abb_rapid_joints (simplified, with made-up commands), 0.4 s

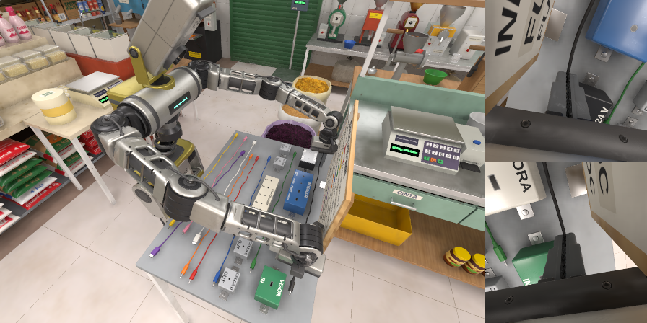R joints 86 21 -111 36 112 -72 -76, 615 -239 67, 3 10 -99, 100 -2 3, 3. L joints 79 26 -89 42 94 -77 -66, 605 243 66, 2 -14 -99, -99 -16 0, 3. Torso joints 468. Base. Camera 563 -545 747, -28 67 -69, 92 39 1
T_ROB_R: MoveAbsJ [86.5,20.8,-110.8,36.5,111.8,-71.5,-76.4], v10, fine, tool0;
T_ROB_R: g_MoveTo 2.9;
T_ROB_L: MoveAbsJ [79.4,25.6,-88.7,41.9,93.5,-77.3,-66.0], v10, fine, tool0;
T_ROB_L: g_MoveTo 3.0;
Set_torso [467.7];
Set_base [0.0,0.0,0.0];

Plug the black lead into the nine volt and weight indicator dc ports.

T_ROB_R: MoveAbsJ [91.2,25.5,-110.5,46.3,110.2,-73.1,-71.4], v100, fine, tool0;
T_ROB_R: g_MoveTo 0.0;
T_ROB_L: MoveAbsJ [82.1,29.9,-87.9,50.4,93.0,-80.3,-61.5], v100, fine, tool0;
T_ROB_L: g_MoveTo 0.0;
Set_base [-0.2,0.0,0.0];
